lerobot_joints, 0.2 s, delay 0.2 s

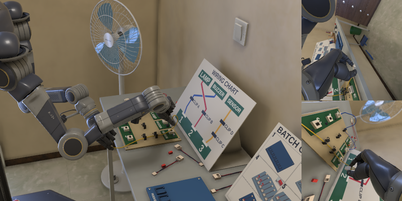R joints 33 44 -33 73 61 -77 -99, 625 -200 104, 58 0 -81, 0 100 0, 3, tips 15 34 125, 16 59 126, 6 44 65, -10 42 58, -21 41 52. L joints -72 19 21 91 -2 -61 -53, 380 -194 32, 54 -1 -84, 1 100 0, 4, tips 16 -33 124, 16 -59 126, 6 -44 66, -10 -42 59, -21 -41 53. Torso joints 531. Base. Camera 210 -1248 814, 26 84 -48, 96 -30 1
{"right_j1.pos": 32.6, "right_j2.pos": 43.6, "right_j3.pos": -32.7, "right_j4.pos": 72.8, "right_j5.pos": 60.9, "right_j6.pos": -76.8, "right_j7.pos": -99.0, "right_grip.pos": 3, "right_thumb_x.pos": 14.8, "right_thumb_y.pos": 33.6, "right_thumb_z.pos": 125.1, "right_index_x.pos": 15.6, "right_index_y.pos": 59.0, "right_index_z.pos": 125.8, "right_middle_x.pos": 6.1, "right_middle_y.pos": 44.1, "right_middle_z.pos": 64.9, "right_ring_x.pos": -9.6, "right_ring_y.pos": 42.0, "right_ring_z.pos": 58.1, "right_little_x.pos": -21.2, "right_little_y.pos": 40.8, "right_little_z.pos": 52.2, "left_j1.pos": -71.6, "left_j2.pos": 19.1, "left_j3.pos": 21.1, "left_j4.pos": 90.5, "left_j5.pos": -2.2, "left_j6.pos": -61.0, "left_j7.pos": -52.9, "left_grip.pos": 4, "left_thumb_x.pos": 16.1, "left_thumb_y.pos": -32.7, "left_thumb_z.pos": 124.1, "left_index_x.pos": 15.7, "left_index_y.pos": -58.8, "left_index_z.pos": 125.7, "left_middle_x.pos": 6.5, "left_middle_y.pos": -44.4, "left_middle_z.pos": 65.9, "left_ring_x.pos": -10.1, "left_ring_y.pos": -42.1, "left_ring_z.pos": 59.0, "left_little_x.pos": -21.4, "left_little_y.pos": -40.8, "left_little_z.pos": 53.3, "t1.pos": 531.0, "forward.pos": 0.0, "left.pos": 0.0, "turn_left.pos": 0.0}

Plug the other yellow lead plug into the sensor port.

{"right_j1.pos": 32.6, "right_j2.pos": 43.5, "right_j3.pos": -32.7, "right_j4.pos": 72.9, "right_j5.pos": 60.9, "right_j6.pos": -76.8, "right_j7.pos": -99.0, "right_grip.pos": 0, "right_thumb_x.pos": 16.0, "right_thumb_y.pos": 42.5, "right_thumb_z.pos": 122.9, "right_index_x.pos": 16.9, "right_index_y.pos": 50.7, "right_index_z.pos": 123.3, "right_middle_x.pos": 6.0, "right_middle_y.pos": 44.1, "right_middle_z.pos": 65.1, "right_ring_x.pos": -9.7, "right_ring_y.pos": 42.1, "right_ring_z.pos": 58.2, "right_little_x.pos": -21.5, "right_little_y.pos": 41.4, "right_little_z.pos": 51.4, "left_j1.pos": -64.0, "left_j2.pos": 27.3, "left_j3.pos": 24.7, "left_j4.pos": 79.5, "left_j5.pos": 9.4, "left_j6.pos": -70.2, "left_j7.pos": -58.2, "left_grip.pos": 0, "left_thumb_x.pos": 16.2, "left_thumb_y.pos": -35.7, "left_thumb_z.pos": 123.1, "left_index_x.pos": 16.7, "left_index_y.pos": -54.9, "left_index_z.pos": 124.5, "left_middle_x.pos": 6.5, "left_middle_y.pos": -43.6, "left_middle_z.pos": 68.9, "left_ring_x.pos": -10.0, "left_ring_y.pos": -41.3, "left_ring_z.pos": 60.7, "left_little_x.pos": -21.0, "left_little_y.pos": -40.0, "left_little_z.pos": 54.4, "t1.pos": 531.0, "forward.pos": 0.0, "left.pos": -0.1, "turn_left.pos": 0.0}
